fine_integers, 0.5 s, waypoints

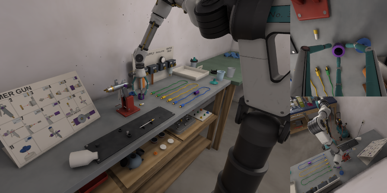R -63 -727 28, 0 0 -100, -51 -86 0, 56, tips 0 -34 199, 30 17 200, -29 17 199. Base. Camera 518 77 530, -54 -70 -46, -79 62 -2
-6255,-72653,2801,30287,-8308,-20,5571,0,-3434,19927,2978,1736,19956,-2935,1706,19921,0,0,0

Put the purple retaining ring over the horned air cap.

-6266,-72642,2806,30277,-8307,-26,2615,0,-2139,19750,1529,917,19728,-1583,893,19696,4,-4,0
